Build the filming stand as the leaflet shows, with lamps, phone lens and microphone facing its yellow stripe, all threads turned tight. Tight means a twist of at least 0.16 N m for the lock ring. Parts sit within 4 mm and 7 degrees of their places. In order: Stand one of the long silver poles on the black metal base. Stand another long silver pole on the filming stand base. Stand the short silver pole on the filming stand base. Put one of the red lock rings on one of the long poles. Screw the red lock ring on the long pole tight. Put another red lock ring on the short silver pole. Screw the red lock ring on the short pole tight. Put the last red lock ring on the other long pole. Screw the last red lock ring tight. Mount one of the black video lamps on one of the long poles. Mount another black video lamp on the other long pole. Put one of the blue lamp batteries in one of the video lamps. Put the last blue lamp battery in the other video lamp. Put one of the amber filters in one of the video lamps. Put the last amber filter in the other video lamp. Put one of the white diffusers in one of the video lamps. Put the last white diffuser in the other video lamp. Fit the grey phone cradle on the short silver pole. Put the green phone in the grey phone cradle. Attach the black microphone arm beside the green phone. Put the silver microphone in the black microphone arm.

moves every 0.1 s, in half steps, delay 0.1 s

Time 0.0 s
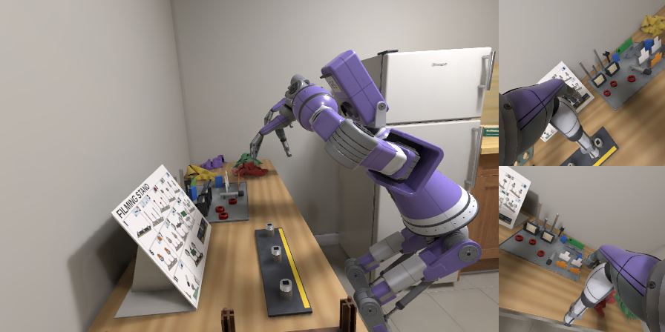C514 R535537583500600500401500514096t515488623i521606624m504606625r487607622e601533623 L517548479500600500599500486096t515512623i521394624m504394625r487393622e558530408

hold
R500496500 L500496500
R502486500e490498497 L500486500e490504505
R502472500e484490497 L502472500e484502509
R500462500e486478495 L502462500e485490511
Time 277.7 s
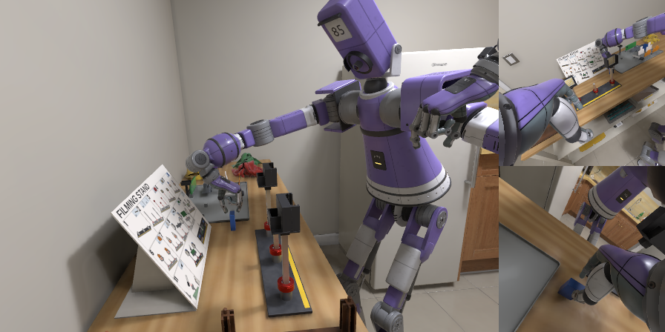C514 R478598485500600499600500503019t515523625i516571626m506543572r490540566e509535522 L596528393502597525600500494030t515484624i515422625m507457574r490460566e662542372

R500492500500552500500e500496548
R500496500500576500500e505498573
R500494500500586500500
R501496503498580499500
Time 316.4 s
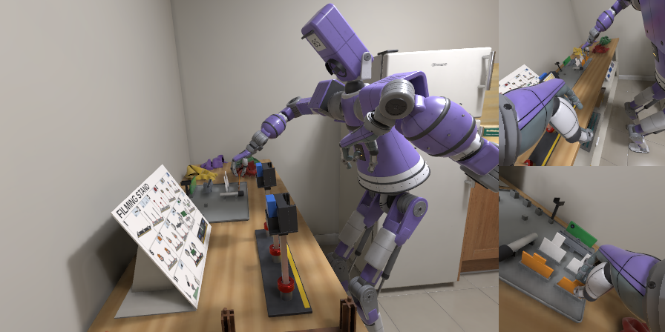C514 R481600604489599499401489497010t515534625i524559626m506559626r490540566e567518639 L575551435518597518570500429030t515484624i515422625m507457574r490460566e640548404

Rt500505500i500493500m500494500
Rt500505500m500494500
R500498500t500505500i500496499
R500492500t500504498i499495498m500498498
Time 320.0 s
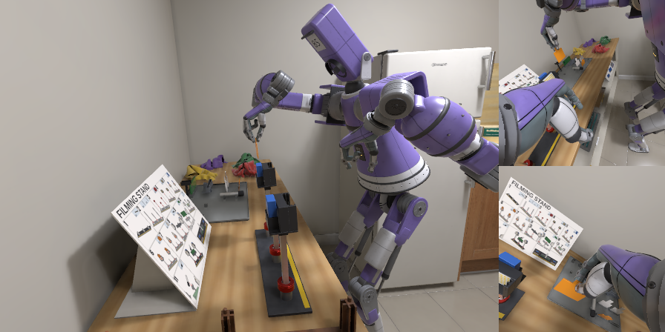C514 R504536498498600501400498500000t515539624i524552626m506553625r490542556e516502574 L575551435518597518570500429030t515484624i515422625m507457574r490460566e640548404

R525458393498500498500e535404401
R525460393498500498500e534442398
R524464399498500498500e531472402
R522480408e527492411
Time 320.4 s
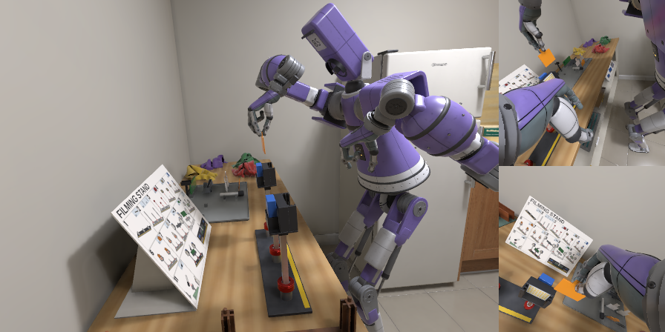C514 R509528475499600501400499501000t515539624i524552626m506553625r490542556e522483553 L575551435518597518570500429030t515484624i515422625m507457574r490460566e641547404

R515506436498500500500e516506440
R508534465e503516468
R502548488
R500540498
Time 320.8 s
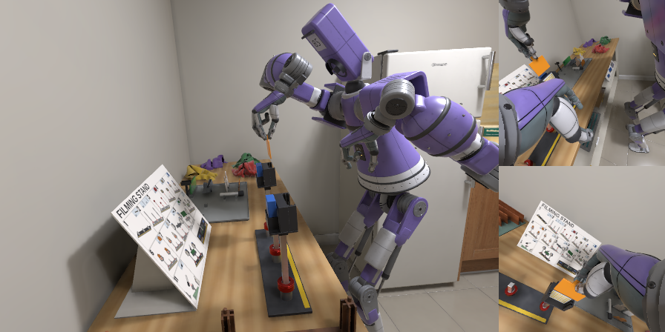C514 R512531463500600500400500501000t515539624i524552626m506553625r490542556e526483538 L575551435518597518570500429030t515484624i515422625m507457574r490460566e641548404

R500524500
hold
hold
hold
R502502502500500502500
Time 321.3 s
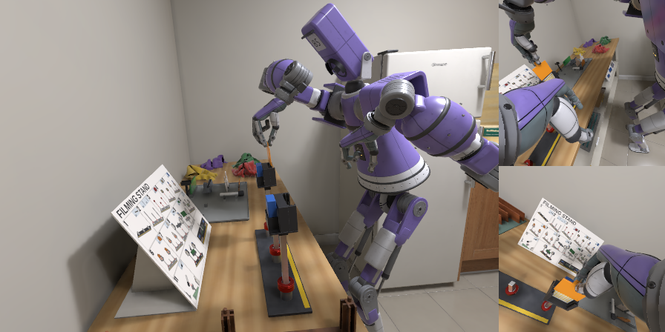C514 R512535463500600500400500501000t515539624i524552626m506553625r490542556e525486538 L575551435518597518570500429030t515484624i515422625m507457574r490460566e641548404

R504506503501500506500
hold
hold
hold
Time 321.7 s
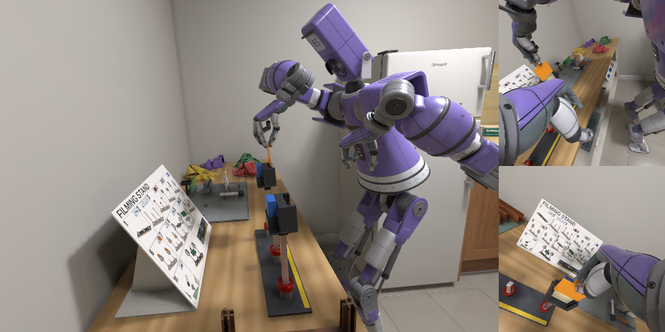C514 R512536464497600500400497501000t515539624i524552626m506553625r490542556e525486538 L575551435518597518570500429030t515484624i515422625m507457574r490460566e641548404

R500500498502500502500
R500502498503500505500
hold
hold
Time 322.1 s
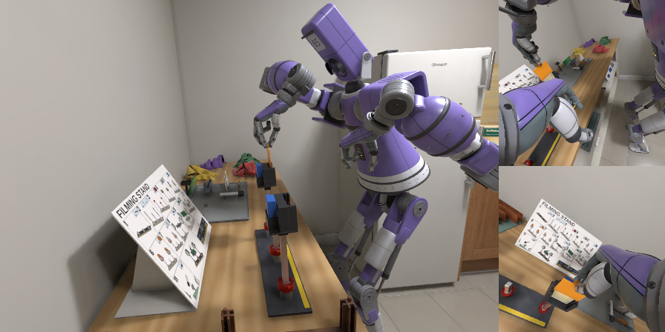C514 R512536463495600502400495501000t515539624i524552626m506553625r490542556e525486537 L575551435518597518570500429030t515484624i515422625m507457574r490460566e641548404

hold
R500500498498500500500
R502500498
hold
hold
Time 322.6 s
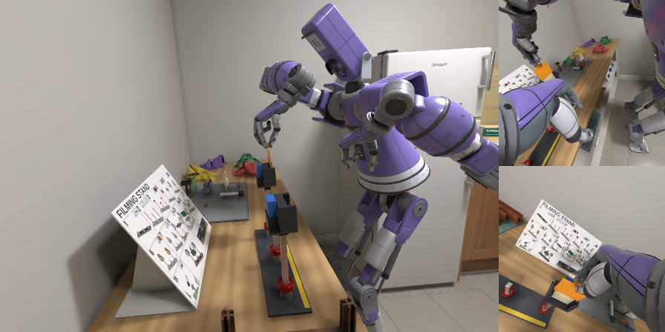C514 R513536463495600501400495501000t515539624i524552626m506553625r490542556e525486537 L575551435518597518570500429030t515484624i515422625m507457574r490460566e641548404

hold
R500500502
R498500502
R498500502498500498500
hold
R500500500500500500500
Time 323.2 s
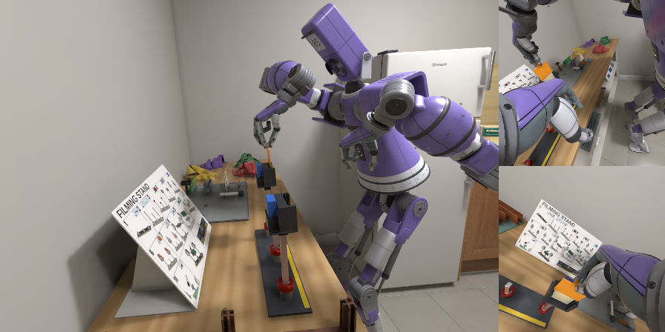C514 R512536463496600500400496501000t515539624i524552626m506553625r490542556e525486537 L575551435518597518570500429030t515484624i515422625m507457574r490460566e641548404

Rt503511497m500494497r500501500
hold
R500502500
R500504500
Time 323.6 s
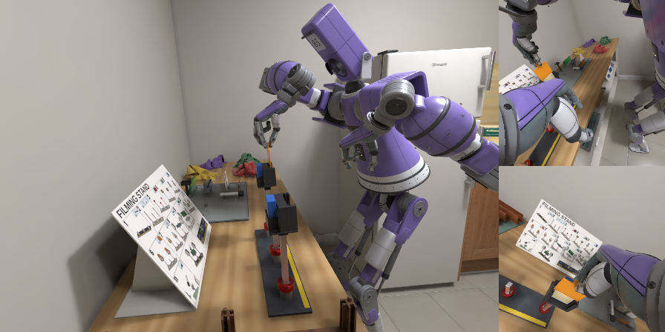C514 R512536463496600500400496501000t516539624i524552626m507553625r490543556e525486537 L575551435518597518570500429030t515484624i515422625m507457574r490460566e641548404

R500508500
R500510500
R500510500
R502510500
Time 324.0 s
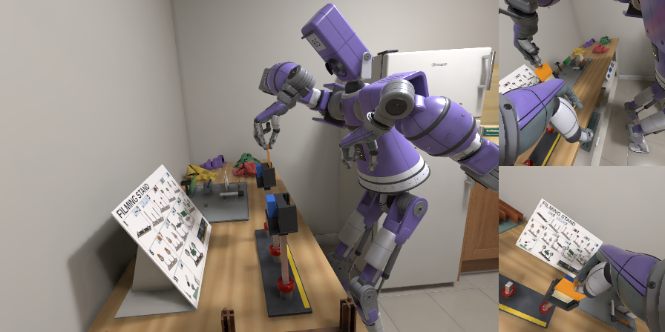C514 R512537463496600500400496501000t516539624i524552626m507553625r490543556e525487537 L575551435518597518570500429030t515484624i515422625m507457574r490460566e641548404

R502510500
R500512500
R500512500
R500510500
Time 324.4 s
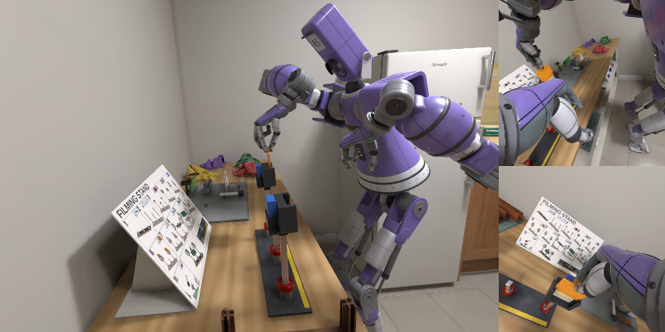C514 R512540463496600500400496501000t516539624i524552626m507553625r490543556e524488537 L575551435518597518570500429030t515484624i515422625m507457574r490460566e641548404

R502510500
R502512500
R500512500
R500510500
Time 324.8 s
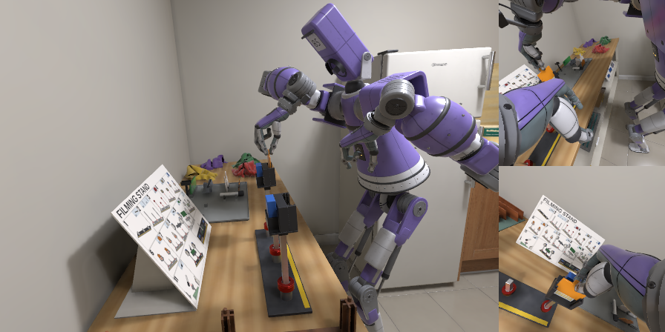C514 R513542464496600500400496501000t516539624i524552626m507553625r490543556e524489537 L575551435518597518570500429030t515484624i515422625m507457574r490460566e641548404

R500510500
R500510500
R500512500
R500512498
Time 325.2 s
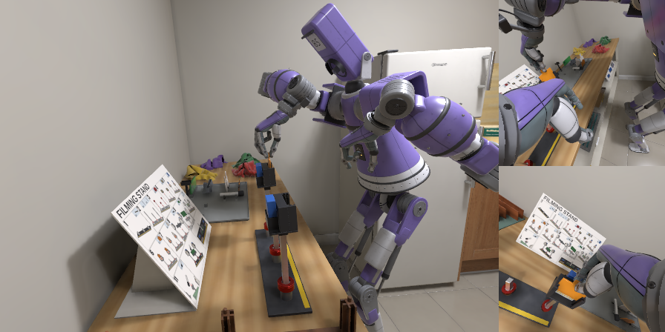C514 R513544464496600500400496501000t516539624i524552626m507553625r490543556e523490537 L575551435518597518570500429030t515484624i515422625m507457574r490460566e641548404

R500512498
R500510500
R502510502
R502510500
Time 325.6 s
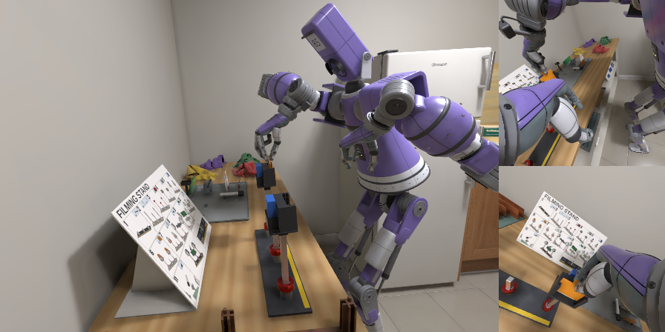C514 R513547463496600500400496501000t516539624i524552626m507553625r490543556e523492536 L575551435518597518570500429030t515484624i515422625m507457574r490460566e641548404

R500512500
R500512500
R500510500e496516497
R500510500e494520501
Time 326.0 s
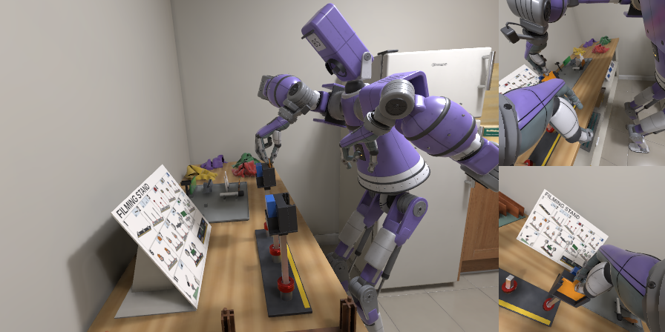C514 R513549463496600500400496501000t516539624i524552626m507553625r490543556e523493536 L575551435518597518570500429030t515484624i515422625m507457574r490460566e641548404

Re496514499
hold
L500500500
Rt502512495i498495498
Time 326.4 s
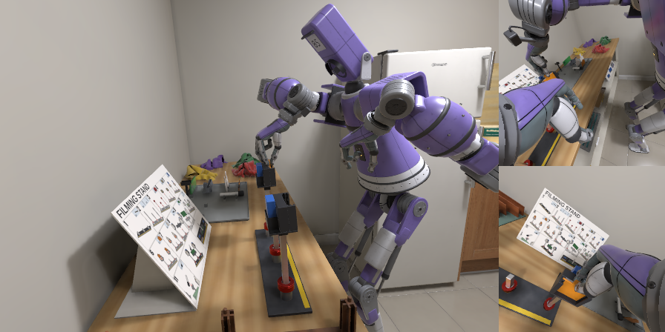C514 R513550463496600500400496501000t516538624i524552626m507552625r490543556e522496536 L575551435518597518570500429030t515484624i515422625m507457574r490460566e640548404

hold
hold
hold
hold
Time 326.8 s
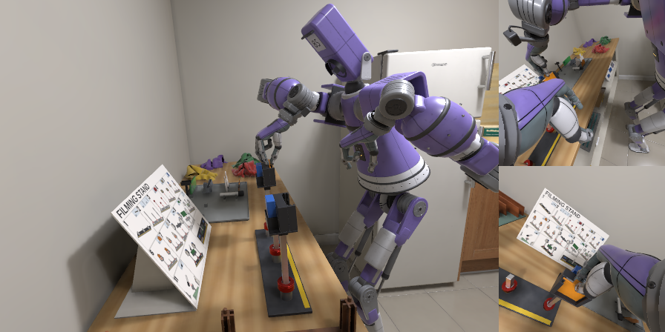C514 R513550463496600500400496501000t516539624i523552626m507552625r490543556e522496536 L575551435518597518570500429030t515484624i515422625m507457574r490460566e640548404

Rt501508498i499496499m499496498
Rt500502500i500499500m500499500
Rt500499500i500501500m500501500
Rt500499500i500502500m500502500
Rt500498500i500503500m500502500
Rt500498500i500503500m500503500
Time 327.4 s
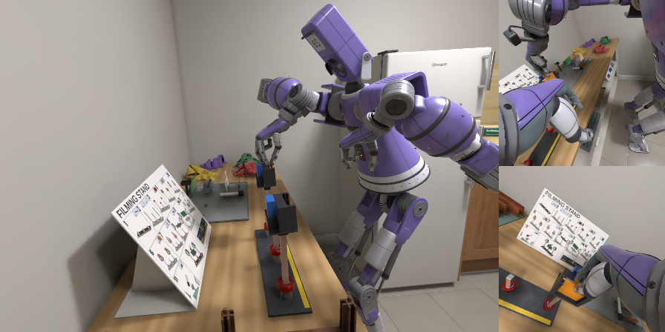C514 R513550463496600500400496501002t515537624i524553626m507554625r490543556e522496536 L575551435518597518570500429030t515484624i515422625m507457574r490460566e640548404

Rt500496500i500508500m500506500r500499502
Ri500508500m500506500r500499505
Rt500499500i500506499r500499505
Ri500501500m499501500r500499506
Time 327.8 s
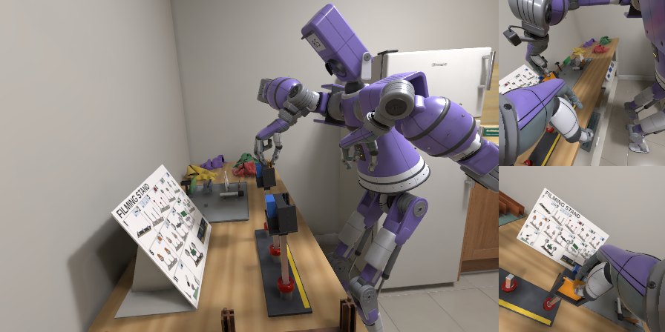C514 R513550463496600500400496501011t515534624i523560626m507559625r490542558e522496536 L575551435518597518570500429030t515484624i515422625m507457574r490460566e640548404

R500496500i500499500r500499505
R500482500r500499504
R496468511i500499500
R482464544498496498500
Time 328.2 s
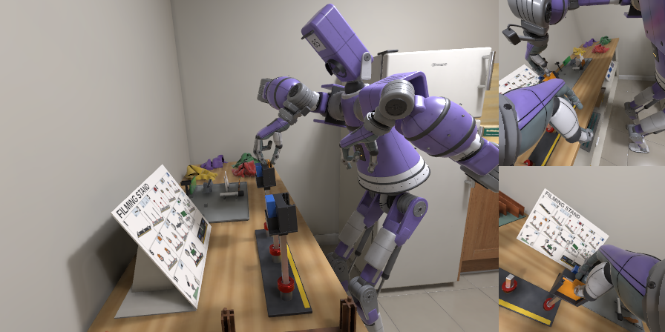C514 R513549463496600500400496501012t515534624i523561626m506560625r490541565e522495536 L575551435518597518570500429030t515484624i515422625m507457574r490460566e640548404

R466468577494494497500r500500501e475482595
R454476602492492497500e476490626
R450478613492490499500e481500643
R452482615492490497500e495508647
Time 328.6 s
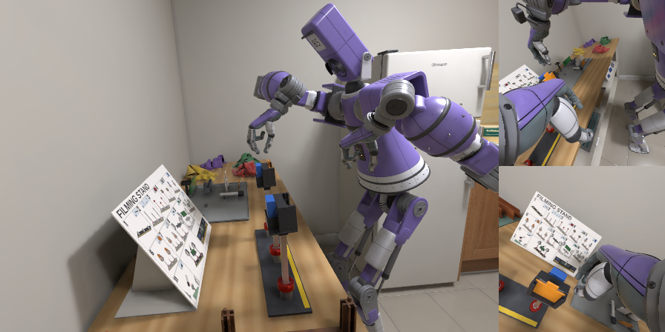C514 R507542478497600497400497497012t515534624i523561626m506560625r490541566e518492554 L575551435518597518571500429030t515484624i515422625m507457574r490460566e641548404

R452480615490492496500e507514647
R450482615490492496500e522518642
R449480617492490497500e533522638
R449482617492490497500e545524628
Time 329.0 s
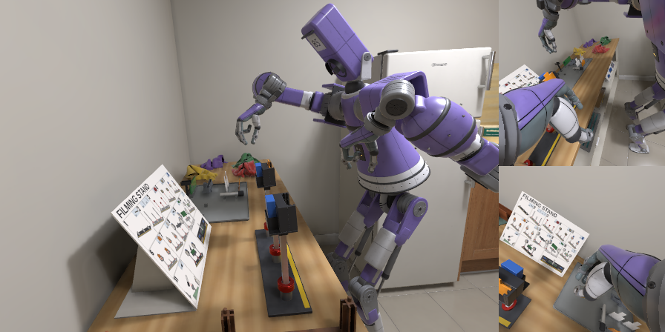C514 R497538502499599490400498490012t515534624i523561626m506560625r490541566e520495585 L575551435518597518571500429030t515484624i515422625m507457574r490460566e641548405

R449482617492492497500e553528619
R452482613490492498500e558526601
R450484613492492497500e560526589
R450480615492490497500e556524573
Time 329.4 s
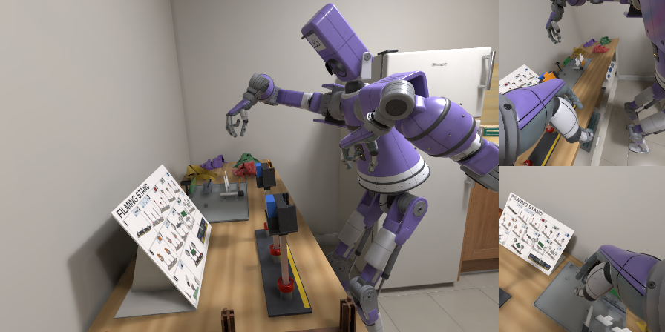C514 R486534527502599483401499483012t515534624i523561626m506560625r490541566e531500611 L575552435518597518571500429030t515484624i515422625m507457574r490460566e641548405

R449480617490490496500e556522564
R449482617490490498500
R456482600492492499500
R473492560
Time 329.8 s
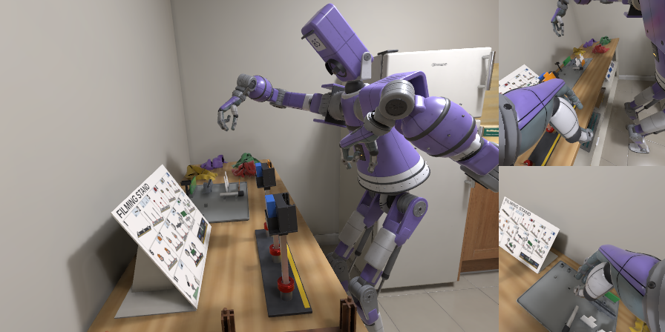C514 R476530551506597477403500476012t515534624i523561626m506560625r490541566e542505624 L575551435518597518571500429030t515484624i515422625m507457574r490460566e641548405

hold
hold
hold
hold
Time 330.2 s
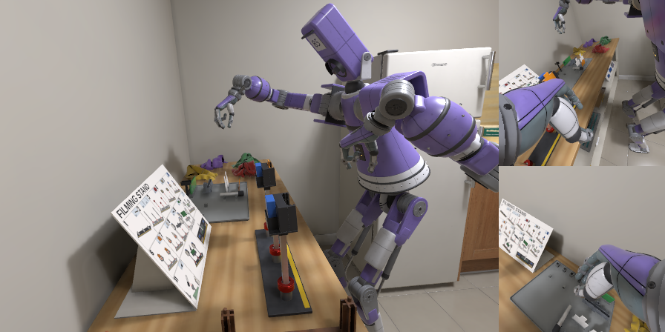C514 R473529558507597475403501475012t515534624i523561626m506560625r490541566e545506626 L575551435518597518570500429030t515484624i515422625m507457574r490460566e641548404

hold
B500497494
B499490482
B498481467
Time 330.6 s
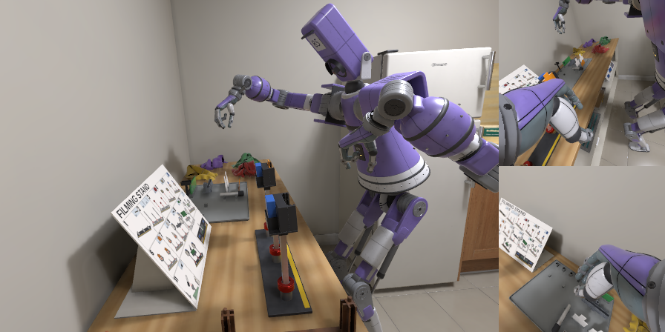C514 R473529560507597476403501476012t515534624i523561626m506560625r490541566e545506627 L574552436518597518570500428030t515484624i515422625m507457574r490460566e640548405

B497474455
B496472450
B496472451
B497477459
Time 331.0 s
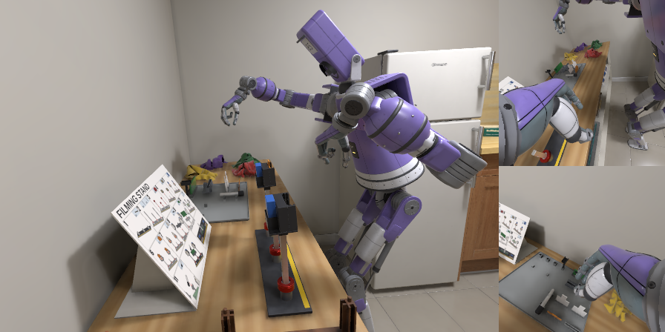C514 R478529591503597475401501489012t515534624i523561626m506560625r490541566e557506644 L561551454521597515560500420030t515484624i515422625m507457574r490460566e625548413

B498485473
B499494488
R500498494
hold
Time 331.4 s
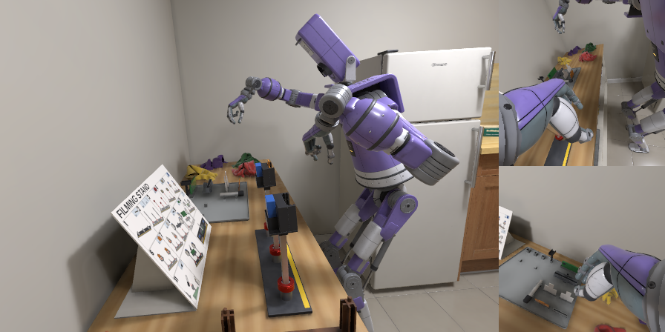C514 R483529606501597474400500496012t515534624i523561626m506560625r490541566e567506657 L556551464522597514554500416030t515484624i515422625m507457574r490460566e614548420

hold
hold
hold
hold
